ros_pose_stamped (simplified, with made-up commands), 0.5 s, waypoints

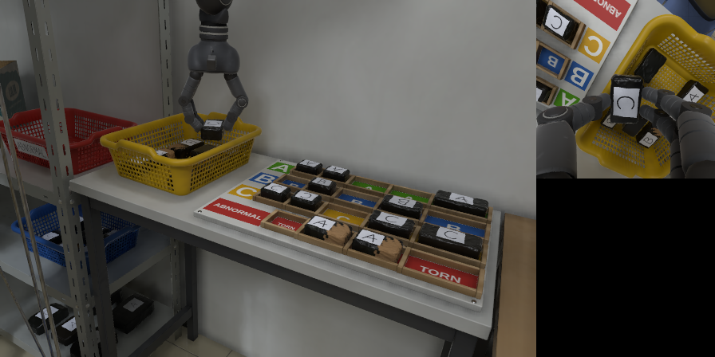R 560 -141 139, 0 1 -100, -59 81 1, 44, tips 0 -33 177, 15 33 178, -15 33 178. Base. Camera -124 -772 398, 76 52 -39, 59 -81 5
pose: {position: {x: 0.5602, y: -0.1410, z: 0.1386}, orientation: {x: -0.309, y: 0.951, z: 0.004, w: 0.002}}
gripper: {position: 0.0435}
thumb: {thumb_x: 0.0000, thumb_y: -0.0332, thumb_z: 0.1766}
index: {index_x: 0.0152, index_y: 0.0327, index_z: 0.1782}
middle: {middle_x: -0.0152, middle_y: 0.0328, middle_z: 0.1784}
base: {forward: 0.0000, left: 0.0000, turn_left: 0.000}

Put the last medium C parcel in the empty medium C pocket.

pose: {position: {x: 0.5644, y: -0.3274, z: 0.1217}, orientation: {x: -0.569, y: 0.822, z: -0.001, w: -0.001}}
gripper: {position: 0.0291}
thumb: {thumb_x: 0.0000, thumb_y: -0.0247, thumb_z: 0.1747}
index: {index_x: 0.0152, index_y: 0.0258, index_z: 0.1772}
middle: {middle_x: -0.0152, middle_y: 0.0261, middle_z: 0.1771}
